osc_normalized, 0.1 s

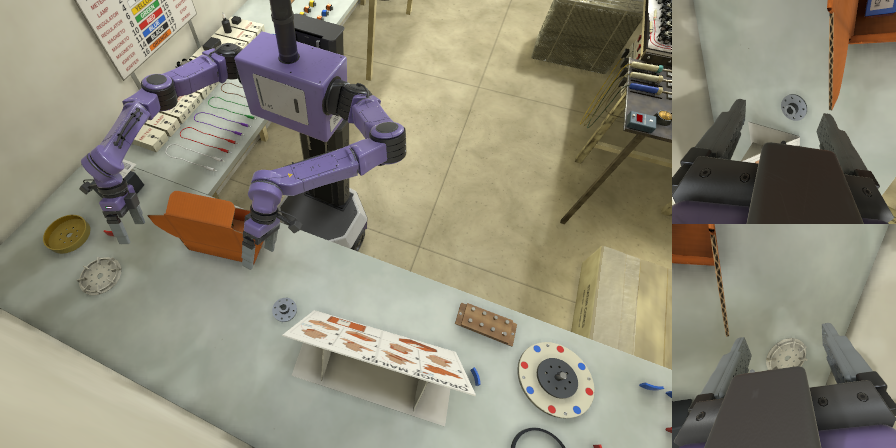R 736 -133 192, 34 19 -92, 81 44 39, 86. L 635 242 196, 46 -2 -89, -89 2 -46, 86. Base. Camera 930 672 1105, -45 -27 -85, -47 88 -3

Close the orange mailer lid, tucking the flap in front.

[0.000, 0.000, 0.000, 0.000, 0.000, 0.000, -0.82, 0.000, 0.000, 0.000, 0.000, 0.000, 0.000, -0.83, 0.000, 0.000, 0.000]
